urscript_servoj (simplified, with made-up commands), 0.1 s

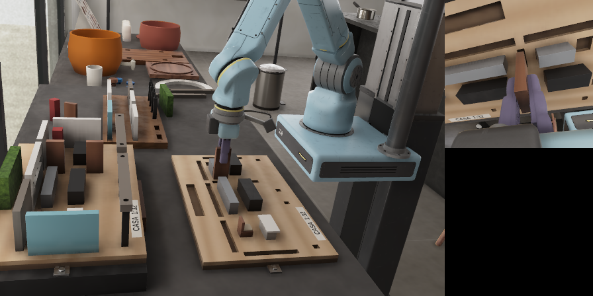R joints -35 38 5 103 -16 45 31, 464 319 83, 0 0 -100, 0 -100 0, 10. Torso joints 498. Base. Camera 719 1223 508, -24 -89 -40, -97 22 11
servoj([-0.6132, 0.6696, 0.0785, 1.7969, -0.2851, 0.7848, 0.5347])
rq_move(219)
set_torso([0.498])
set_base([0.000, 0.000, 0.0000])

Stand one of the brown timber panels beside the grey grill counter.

servoj([-0.6135, 0.6754, 0.0776, 1.8050, -0.2816, 0.7689, 0.5400])
rq_move(228)
